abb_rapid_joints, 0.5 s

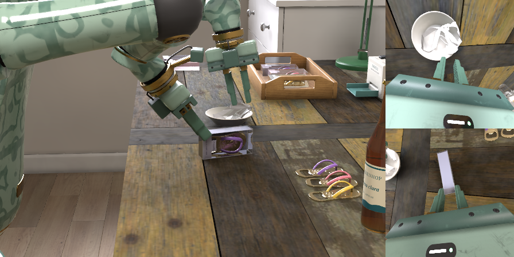R joints 118 -2 -109 109 -150 88 80, 497 98 815, 58 17 -80, 27 -96 -1, 25. L joints 95 55 -75 99 -130 100 91, 597 288 828, 20 -11 -97, 96 -17 21, 20. Torso joints 165. Camera 423 -1090 1196, 5 95 -30, 100 -5 -1
T_ROB_R: MoveAbsJ [118.0,-2.5,-109.3,108.7,-150.3,88.0,80.2], vmax, fine, tool0;
T_ROB_R: g_MoveTo 24.9;
T_ROB_L: MoveAbsJ [95.0,55.4,-74.8,99.2,-130.4,100.4,91.0], vmax, fine, tool0;
T_ROB_L: g_MoveTo 20.4;
Set_torso [164.8];

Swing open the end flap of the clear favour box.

T_ROB_R: MoveAbsJ [118.0,-2.5,-109.4,108.7,-150.4,88.0,80.2], vmax, fine, tool0;
T_ROB_R: g_MoveTo 18.3;
T_ROB_L: MoveAbsJ [96.5,54.9,-74.7,99.3,-130.3,102.1,90.8], vmax, fine, tool0;
